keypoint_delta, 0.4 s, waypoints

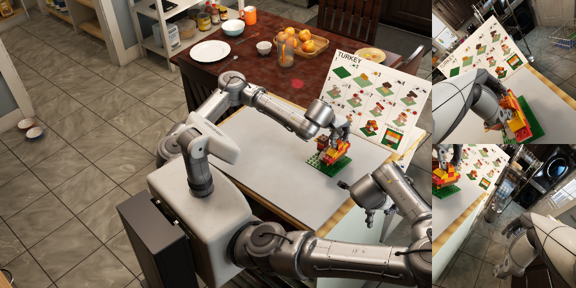R 373 1135 865, 0 100 0, 80 0 60, 74, tips 11 6 134, 25 96 135, 7 96 135, -11 43 71. L 325 1154 1227, -1 100 2, -74 1 -68, 26, tips 15 -29 134, 25 -71 135, 7 -71 135, -11 -47 60. Base. Camera 1291, -8 67 74, 99 11 0

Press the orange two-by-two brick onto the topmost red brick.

R500500501497501496504501502t500500500i500500500m500499500r500500500 L499509502511500508490501489t502471489i498516495m499515494r500500500 B500499500
